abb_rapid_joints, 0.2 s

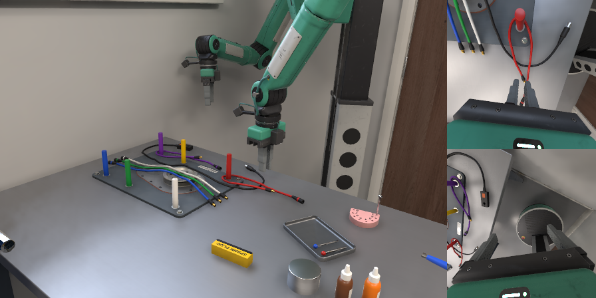R joints 23 7 -55 97 30 -99 59, 423 55 149, -6 14 -99, 0 -99 -14, 110. L joints -2 86 -64 113 44 -35 10, 215 502 80, -1 -1 -100, -64 -77 1, 13. Torso joints 888. Camera 262 1478 500, 7 -93 -36, -100 -8 2
T_ROB_R: MoveAbsJ [22.9,6.8,-55.5,97.1,30.4,-98.8,59.4], vmax, fine, tool0;
T_ROB_R: g_MoveTo 110.0;
T_ROB_L: MoveAbsJ [-2.4,86.0,-64.4,112.7,44.3,-34.9,10.1], vmax, fine, tool0;
T_ROB_L: g_MoveTo 13.1;
Set_torso [887.8];

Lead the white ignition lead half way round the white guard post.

T_ROB_L: MoveAbsJ [-1.2,91.6,-63.1,117.5,48.8,-35.5,9.6], vmax, fine, tool0;
